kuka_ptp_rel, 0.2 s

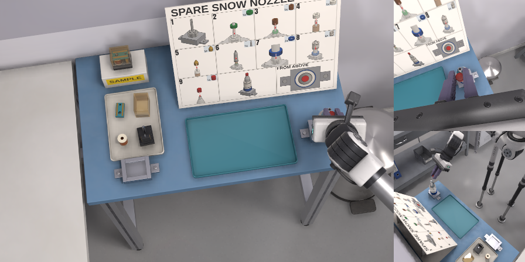R joints 100 105 -77 123 -101 62 50, 695 -270 1040, 64 -20 -74, -30 -95 0, 15. Torso joints 598. Camera 218 137 2465, 35 -6 -94, -28 -96 -4

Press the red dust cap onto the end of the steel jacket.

PTP_REL {A1 -0.50, A2 -0.07, A3 -0.33, A4 -0.64, A5 -0.18, A6 -0.11, A7 -0.18}
GRIP(7.7)
